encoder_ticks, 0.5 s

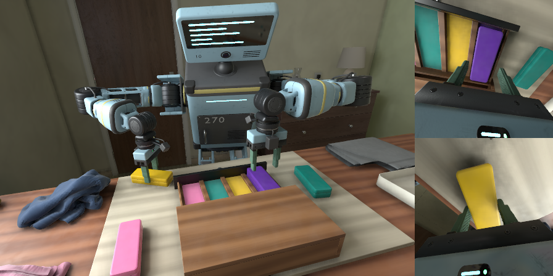R joints 136 72 -113 135 -93 81 -14, 368 -307 844, 0 0 -100, 97 -25 0, 58. L joints 130 29 -93 108 -82 89 -89, 463 94 922, -1 0 -100, -21 98 0, 66. Torso joints 352. Base. Camera 1052 -84 1277, -92 -1 -39, 1 100 -5
3596,2871,758,3585,988,2964,1893,58,3529,2382,992,3281,1120,3064,1033,66,352,0,0,2048

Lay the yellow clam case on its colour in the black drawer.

3662,2861,818,3583,1091,3036,1912,53,3524,2504,998,3355,1113,3077,949,76,352,0,0,2048
